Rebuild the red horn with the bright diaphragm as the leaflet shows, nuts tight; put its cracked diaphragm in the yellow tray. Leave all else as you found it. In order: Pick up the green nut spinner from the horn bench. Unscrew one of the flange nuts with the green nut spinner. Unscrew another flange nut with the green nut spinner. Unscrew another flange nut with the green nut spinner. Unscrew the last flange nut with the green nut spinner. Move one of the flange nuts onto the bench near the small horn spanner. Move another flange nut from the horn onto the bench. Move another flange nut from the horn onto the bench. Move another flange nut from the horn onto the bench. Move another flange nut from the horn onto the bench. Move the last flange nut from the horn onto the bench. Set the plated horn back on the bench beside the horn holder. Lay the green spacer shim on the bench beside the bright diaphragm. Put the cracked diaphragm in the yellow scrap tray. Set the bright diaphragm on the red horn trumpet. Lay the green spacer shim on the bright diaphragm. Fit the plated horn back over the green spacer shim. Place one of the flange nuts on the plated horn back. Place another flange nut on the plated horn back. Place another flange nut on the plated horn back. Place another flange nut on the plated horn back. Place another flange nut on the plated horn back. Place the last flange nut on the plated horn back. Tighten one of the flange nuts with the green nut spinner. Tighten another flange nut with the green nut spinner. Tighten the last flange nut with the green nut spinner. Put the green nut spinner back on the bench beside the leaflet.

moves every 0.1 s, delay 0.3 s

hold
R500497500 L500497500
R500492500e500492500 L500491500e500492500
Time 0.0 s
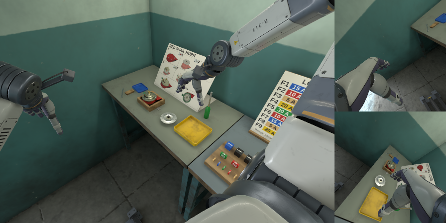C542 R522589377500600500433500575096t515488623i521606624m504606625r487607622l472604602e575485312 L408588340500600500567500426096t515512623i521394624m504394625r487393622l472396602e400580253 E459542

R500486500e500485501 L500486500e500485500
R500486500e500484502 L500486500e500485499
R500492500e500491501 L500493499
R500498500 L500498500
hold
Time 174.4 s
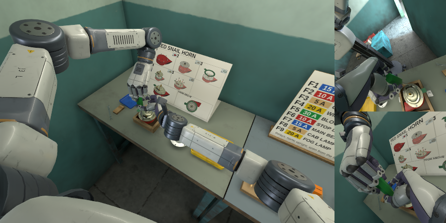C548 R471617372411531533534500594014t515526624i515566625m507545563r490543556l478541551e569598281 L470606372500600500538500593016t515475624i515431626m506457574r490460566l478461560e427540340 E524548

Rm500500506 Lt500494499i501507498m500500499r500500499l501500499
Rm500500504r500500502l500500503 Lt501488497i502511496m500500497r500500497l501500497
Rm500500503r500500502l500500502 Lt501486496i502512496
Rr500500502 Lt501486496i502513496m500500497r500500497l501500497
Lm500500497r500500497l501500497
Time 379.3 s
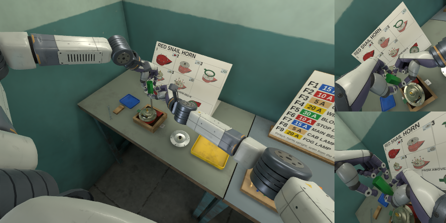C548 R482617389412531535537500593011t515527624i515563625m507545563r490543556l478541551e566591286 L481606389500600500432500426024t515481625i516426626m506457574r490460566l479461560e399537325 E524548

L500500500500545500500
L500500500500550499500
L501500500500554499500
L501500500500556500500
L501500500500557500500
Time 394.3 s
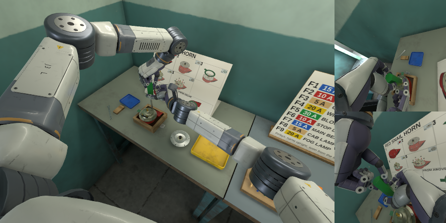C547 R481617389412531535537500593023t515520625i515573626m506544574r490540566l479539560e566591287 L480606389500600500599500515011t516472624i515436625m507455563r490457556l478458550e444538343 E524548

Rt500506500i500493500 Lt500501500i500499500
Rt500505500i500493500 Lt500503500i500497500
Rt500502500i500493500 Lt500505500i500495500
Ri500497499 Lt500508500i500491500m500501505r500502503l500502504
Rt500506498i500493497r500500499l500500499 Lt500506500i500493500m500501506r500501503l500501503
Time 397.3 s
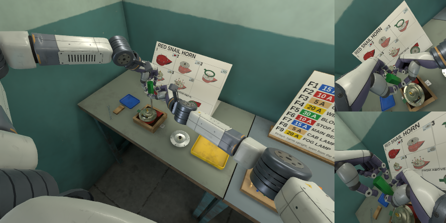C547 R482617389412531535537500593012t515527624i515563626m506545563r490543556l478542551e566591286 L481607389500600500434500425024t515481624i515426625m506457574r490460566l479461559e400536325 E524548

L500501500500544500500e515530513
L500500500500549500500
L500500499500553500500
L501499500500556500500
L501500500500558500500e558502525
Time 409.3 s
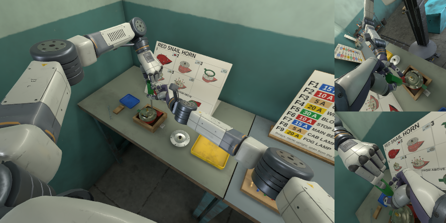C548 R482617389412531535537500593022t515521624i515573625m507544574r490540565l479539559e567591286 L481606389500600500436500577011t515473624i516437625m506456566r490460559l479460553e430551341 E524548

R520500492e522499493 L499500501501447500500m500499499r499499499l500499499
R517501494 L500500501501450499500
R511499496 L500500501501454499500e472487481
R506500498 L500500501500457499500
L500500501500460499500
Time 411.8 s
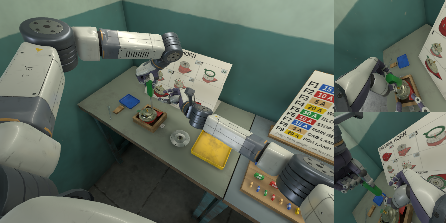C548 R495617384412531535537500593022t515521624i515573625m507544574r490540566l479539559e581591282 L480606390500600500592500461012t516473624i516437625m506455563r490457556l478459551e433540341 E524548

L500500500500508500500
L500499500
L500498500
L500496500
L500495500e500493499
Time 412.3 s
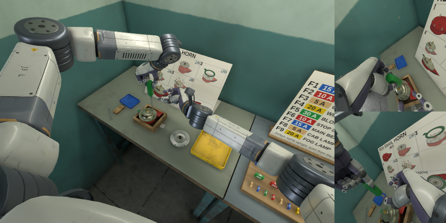C547 R495617384412531535537500593022t515521624i515573625m507544574r490540566l479539559e581591282 L480606390500600500587500450012t516473624i516437625m506455563r490457556l478459551e430539340 E524548

Le502495500
hold
hold
hold
hold
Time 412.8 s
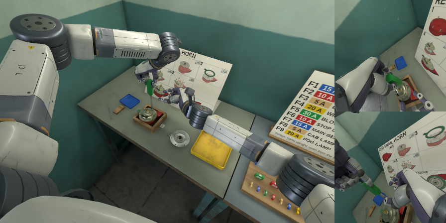C548 R495617384412531535537500593022t515521624i515573625m507544574r490540566l479539559e581591282 L480605390500600500586500449012t516473624i516437625m506455563r490457556l478459551e430538340 E524548

hold
L499500499
hold
hold
hold
L499500500
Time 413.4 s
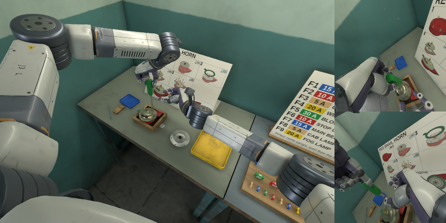C548 R495617384412531535537500593022t515521624i515573625m507544574r490540566l479539559e581591282 L480605390500600500586500449012t516473624i516437625m506455563r490457556l478459551e430538340 E524548

L498500500
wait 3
L499500500
hold
hold
L499500500
hold
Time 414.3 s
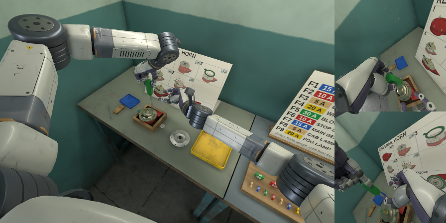C548 R495617384412531535537500593022t515521624i515573625m507544574r490540566l479539559e581591282 L479605390500600500586500449012t516473624i516437625m506455563r490457556l478459551e429538340 E524548

Lt500487497
hold
hold
L499500499
hold
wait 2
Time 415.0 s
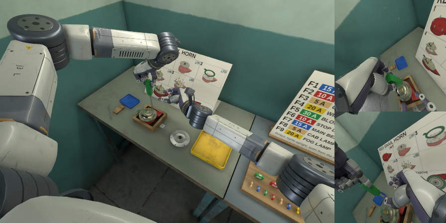C548 R495617384412531535537500593022t515521624i515573625m507544574r490540566l479539559e581591282 L479605390500600500586500449012t515473624i516437625m506455563r490457556l478459551e428538340 E524548

hold
L500499500
L500498500
L500497500
L500495500t502487497
L500493500500502501500
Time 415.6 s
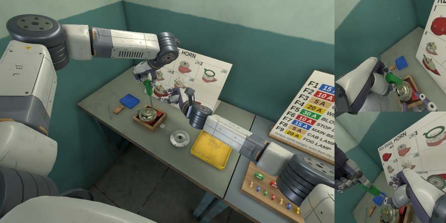C548 R495617384412531535537500593022t515521624i515573625m507544574r490540566l479539559e581591282 L478605389500600500586500449012t515473624i516437625m506455563r490457556l478459551e428538340 E524548

L503489500500508502500
L505486500500515504500
L504484500500518503500
R500499500 L501485500500519502500
R499496500 L500485500500519500500
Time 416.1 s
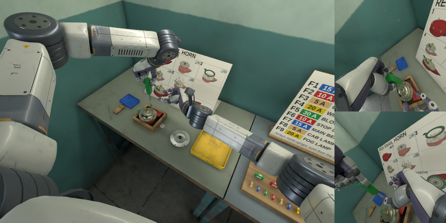C548 R495617384412531535537500593022t515521624i515573625m507544574r490540566l479539559e581591282 L479602389499600500584501446012t515473624i516437625m506455563r490457556l478459551e428536339 E524548

R498491501 L500487500500518500500e484492493
R496486501 L501491500500512500500
R495481501
R495479501
R495479502
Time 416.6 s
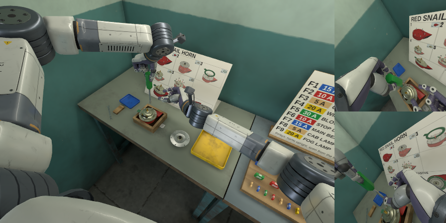C548 R495615384412531535537500593022t515521624i515573625m507544574r490540566l479539559e581590283 L480594390496600501562504421012t515473624i516437625m506455563r490457556l478459551e422533337 E524548

R496484502
R494488501
R487493505e490493507
R479498508e479495510
R476500510
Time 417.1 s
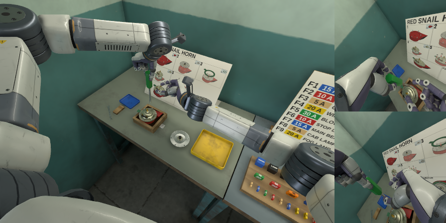C548 R493606385412531535537500593022t515521624i515573625m507544574r490540566l479539559e582583286 L480594390496600501558504419012t515473624i516437625m506455563r490457556l478459551e421532336 E524548

R479500508
R487500505 L499500500
R494500502
Lt503486497
hold
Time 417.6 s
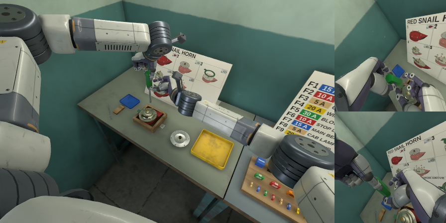C548 R483604388412531535537500593022t515521624i515573625m507544574r490540566l479539559e573581289 L480594390496600501558504419012t515473624i516437625m506455563r490457556l478459551e421532336 E524548

hold
hold
hold
hold
R499500500
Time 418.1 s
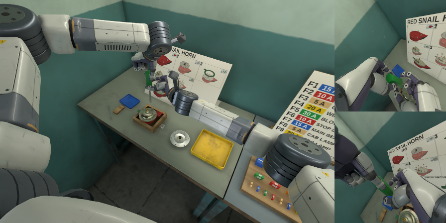C548 R482604389412531535537500593022t515521624i515573625m507544574r490540566l479539559e571581290 L480594390496600501558504419012t516473624i516437625m506455563r490457556l478459551e420532336 E524548

hold
hold
Lt500487496
hold
hold
Rt500505500i500495500
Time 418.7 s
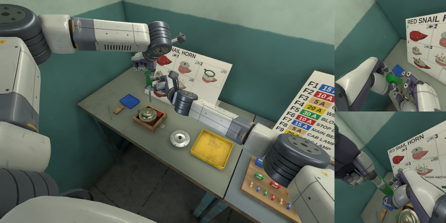C548 R482604389412531535537500593022t515521624i515573625m507544574r490540566l479539559e571581290 L480594390496600501558504419012t516473624i516437625m506455563r490457556l478459551e421532336 E524548

hold
Ri500495500
Rt500504500i500495500
Ri500495500
Rt500504500i500495500
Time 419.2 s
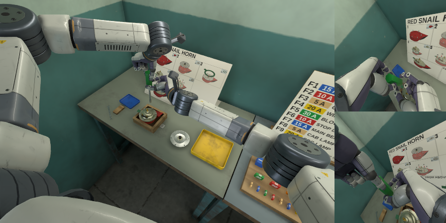C548 R481604389412531535537500593016t515525624i515569625m507544574r490540566l479539559e571581290 L480594390496600501558504419012t515473624i516437625m506455563r490457556l478459551e420532336 E524548

Rt500501500i500498500
Rt501506498i501494498m500500499r500500499l500500499
Rt501511497i502489497m500500497r500500497l500500497
Rt501513496i502488496
Ri502488496m500500497r500500497l501500497
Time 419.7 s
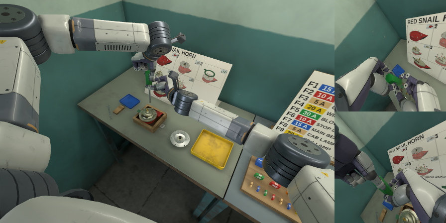C548 R481604389412531535537500593012t515527625i515565626m507544574r490540566l479539559e571581290 L480594390496600501558504419012t515473624i516437625m506455563r490457556l478459551e420532336 E524548

Rt501512497m500500497r500500497l501501498
Rm500500497r500500497l501501498
Ri501488497m500500497r500500497l500500498
hold
Rm500500497r500501497l500500498 Li501512497
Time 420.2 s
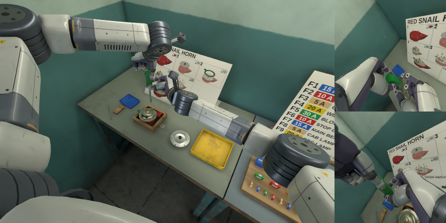C548 R481604389412531535537500593011t515528624i516564625m507544570r490540561l479540555e571581290 L480594390496600501558504419012t515473624i516437625m506455563r490457556l478459551e420532336 E524548

Lt501492499i500504500
Rm500500497l500501498 Lt500507502i499489502m500501503r500500501
Lt500524502i499469500r500501504l500501501
Rm500501498r499501499l500501499 Lt499532500i499469499m500501509r500502507l501502505
Lt500532497i501474497m500499507r500502508l500501505
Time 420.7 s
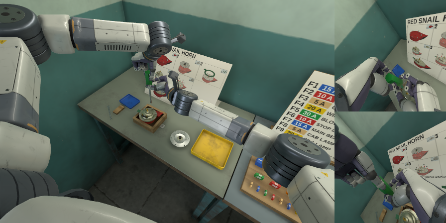C548 R481604389412531535537500593011t515528624i515564625m507544566r491540558l479540553e571581290 L480594390496600501558504419012t515472624i515436626m506455563r490457556l478459551e420532336 E524548

Lt500519497i501486497m500500506l500501504
Rr500502499l500501499 Li501491498m500500504r500501503
Lt500503499r500500502l501500502
hold
Lt500493501i500504501l501500503
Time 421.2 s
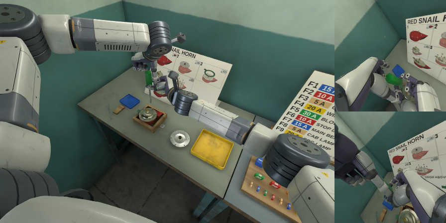C548 R481604389412531535537500593011t515528624i515564625m507545563r490541557l478541551e571581290 L480594390496600502558504419069t515510624i515397625m506456572r490460565l478461556e420532336 E524548

L500497500t500485501i500511502
L500493500t500485498i500512501
L500487500t500488493i500513495
R501499499 L500483500500499500500t501489486i500511490
R504499498 L500482499499498500500t501490485i501513483
R508498497 L501483499499498500500t501488489i501511487
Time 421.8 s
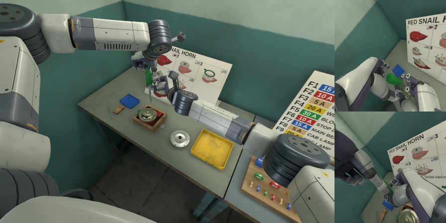C548 R481604389412531535537500593011t515528624i515564625m507545563r490543556l478542551e571581290 L480592390496600502558504419052t515498624i515405626m506456574r490460566l479461560e420532336 E524548

R515497494 L501488499499496501500t501488495i501510493
R523496491 L501494499499495502500i501510498
R529495489e532494492 L501498499498494502500t501490499i501512500
R533494487 L501499499498494501500i501511500e509496502
R537493483 L500500499498493501500i501505500
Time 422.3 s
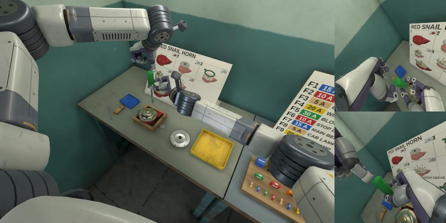C548 R485604388412531535537500593011t515528624i515564625m507545563r490543556l478542551e575581289 L480584389496600500561503421024t516480607i516425608m506456574r490460566l479461560e421529336 E524548

R538494479 L500500499498494502500t500498500i500501499
R541494474 L500502499498494502500t500504500i501503499m500500499r500500499l500500499
R544495469500501500500e545498470 L501504499498494502500t500502500i500502500m500501500l500501500
R547496464500502500500e546498464 L501511499498493501500t500499500i500500501l500501500
R547496461e545497459 L500518499498493501500t500497499i500501499m500500499l500500499
